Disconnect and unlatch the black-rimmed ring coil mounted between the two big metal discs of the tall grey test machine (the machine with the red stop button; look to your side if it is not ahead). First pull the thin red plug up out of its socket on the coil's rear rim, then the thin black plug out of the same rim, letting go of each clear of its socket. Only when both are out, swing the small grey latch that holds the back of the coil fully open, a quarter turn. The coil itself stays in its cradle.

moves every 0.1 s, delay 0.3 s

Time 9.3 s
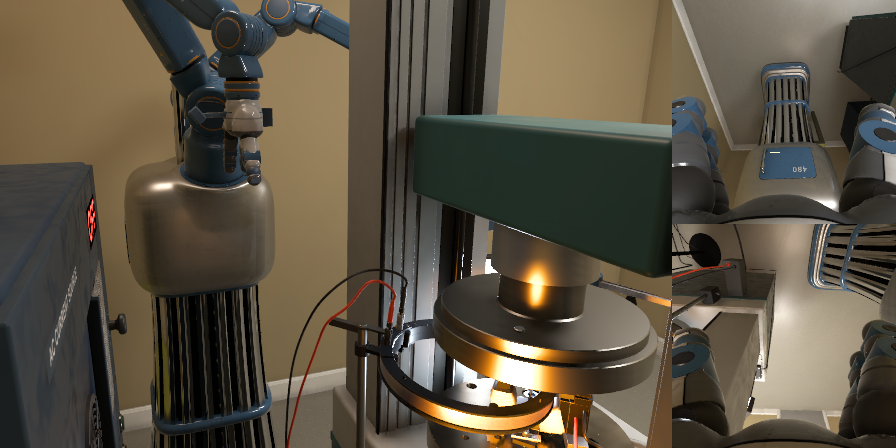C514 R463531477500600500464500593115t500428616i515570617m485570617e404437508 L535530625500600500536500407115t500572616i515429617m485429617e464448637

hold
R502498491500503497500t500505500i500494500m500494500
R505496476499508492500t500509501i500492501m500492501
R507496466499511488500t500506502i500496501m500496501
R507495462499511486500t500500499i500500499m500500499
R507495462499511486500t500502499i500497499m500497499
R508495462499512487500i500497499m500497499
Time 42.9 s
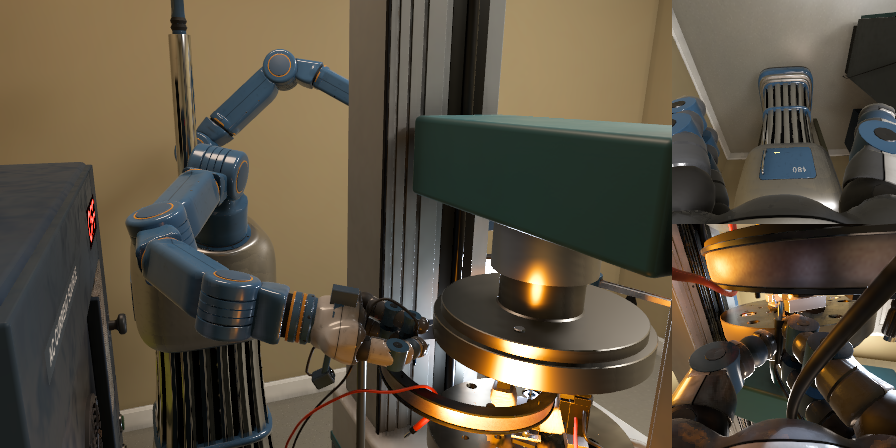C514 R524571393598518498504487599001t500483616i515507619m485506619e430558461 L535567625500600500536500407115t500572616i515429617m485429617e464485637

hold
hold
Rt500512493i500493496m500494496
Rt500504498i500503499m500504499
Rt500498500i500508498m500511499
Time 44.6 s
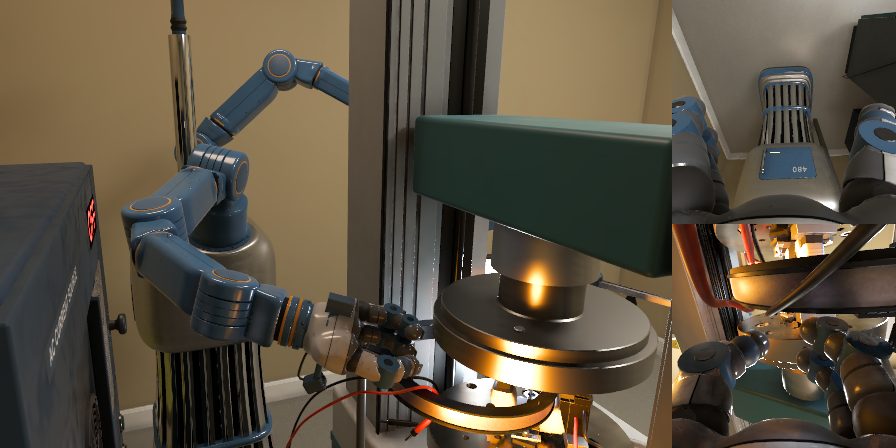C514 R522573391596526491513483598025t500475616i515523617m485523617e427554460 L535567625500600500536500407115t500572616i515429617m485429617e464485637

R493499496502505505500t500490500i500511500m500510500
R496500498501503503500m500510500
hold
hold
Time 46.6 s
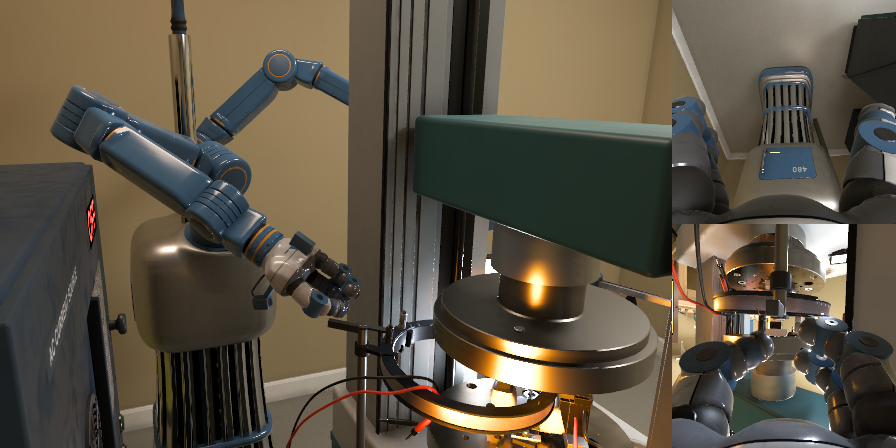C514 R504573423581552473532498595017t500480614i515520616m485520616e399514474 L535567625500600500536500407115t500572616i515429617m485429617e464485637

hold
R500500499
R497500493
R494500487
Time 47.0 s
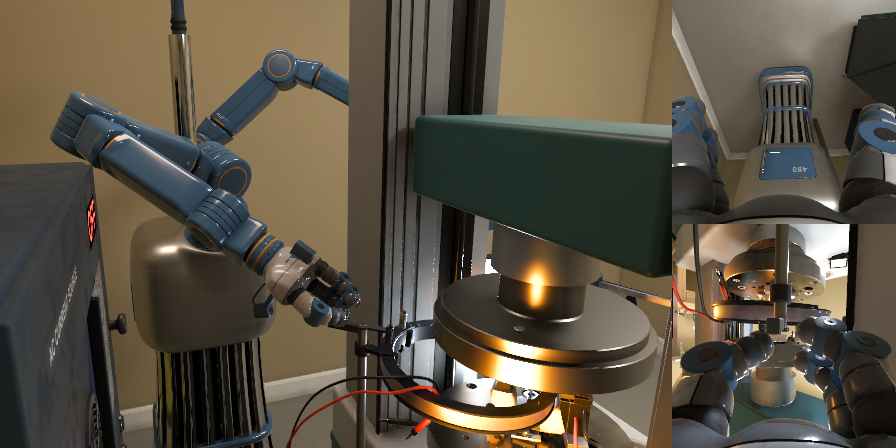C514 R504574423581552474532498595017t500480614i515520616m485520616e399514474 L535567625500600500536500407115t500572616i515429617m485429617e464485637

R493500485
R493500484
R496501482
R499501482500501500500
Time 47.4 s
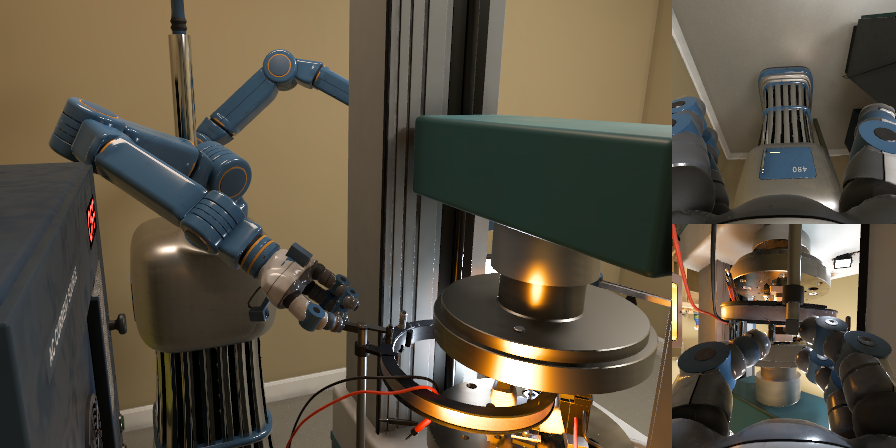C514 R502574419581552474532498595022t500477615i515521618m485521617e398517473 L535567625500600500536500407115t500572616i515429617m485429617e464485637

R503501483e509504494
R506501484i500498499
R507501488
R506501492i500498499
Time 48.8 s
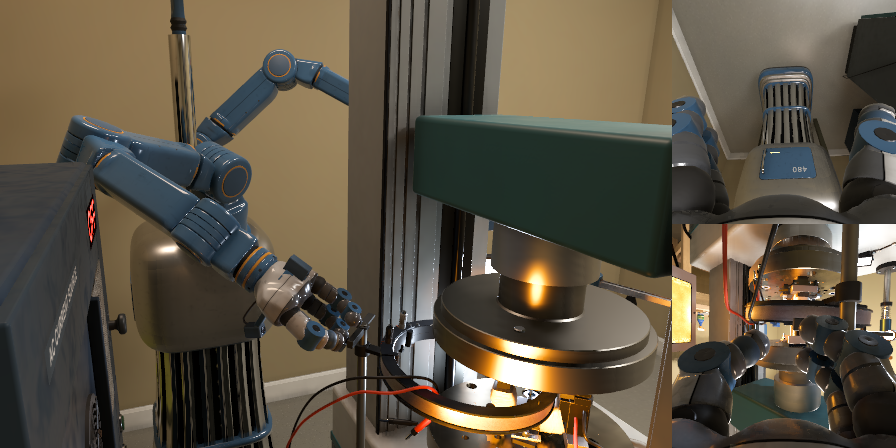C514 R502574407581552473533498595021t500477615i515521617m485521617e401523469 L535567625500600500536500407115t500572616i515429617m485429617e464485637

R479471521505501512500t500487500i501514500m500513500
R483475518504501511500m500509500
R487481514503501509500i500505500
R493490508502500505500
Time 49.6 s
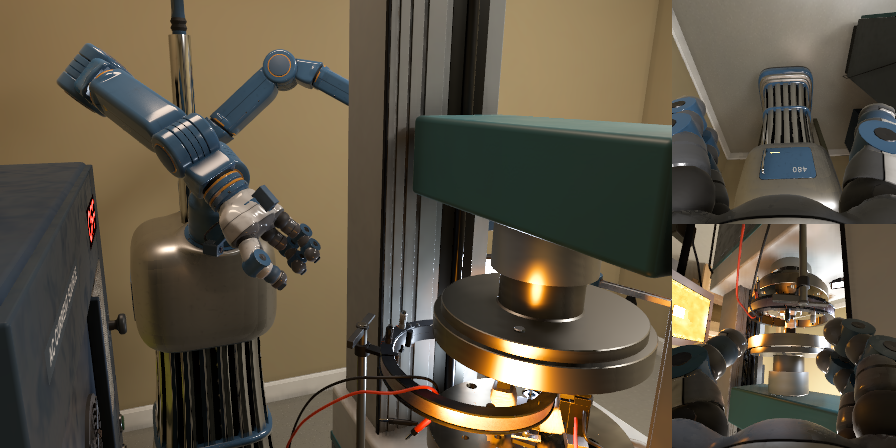C514 R486556421566571476536499593059t500458616i515540617m485540617e398495486 L535567625500600500536500407115t500572616i515429617m485429617e464485637

hold
hold
hold
hold
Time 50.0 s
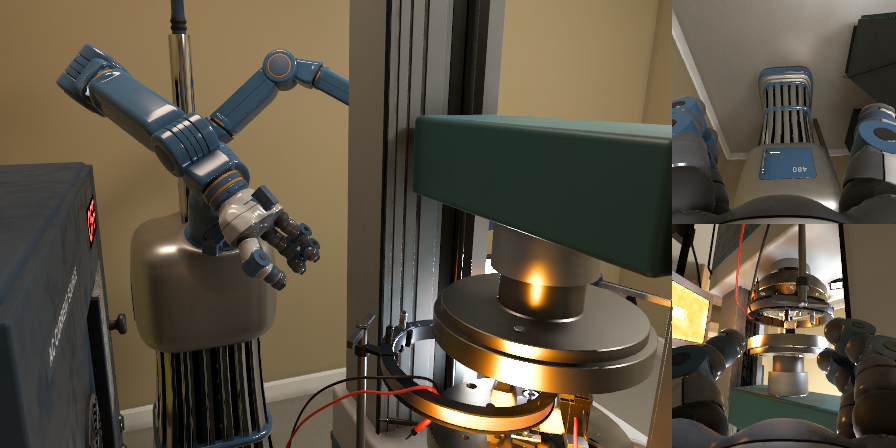C514 R486556420566571476536498593060t500458616i515540618m485540617e398495486 L535567625500600500536500407115t500572616i515429617m485429617e464485637

hold
hold
hold
hold
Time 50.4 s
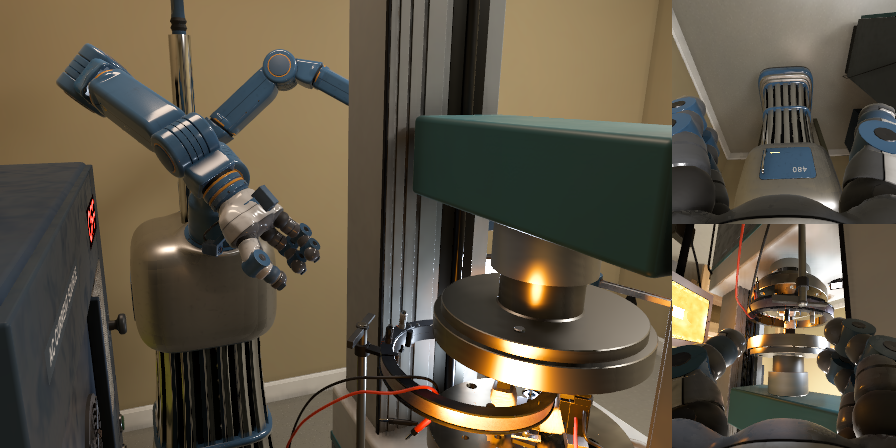C514 R486556420566571476536498593060t500458616i515540618m485540617e398495486 L535567625500600500536500407115t500572616i515429617m485429617e464485637

hold
hold
hold
hold
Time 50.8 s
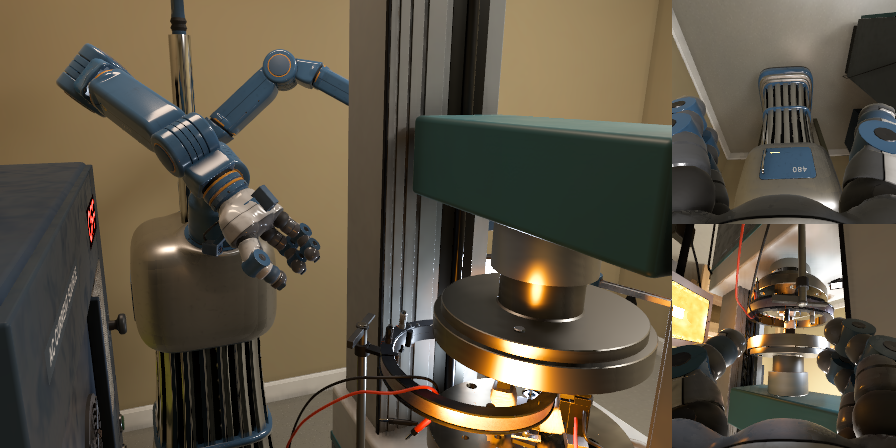C514 R486556420566571476536498593060t500458616i515540618m485540617e398495486 L535567625500600500536500407115t500572616i515429617m485429617e464485637

done
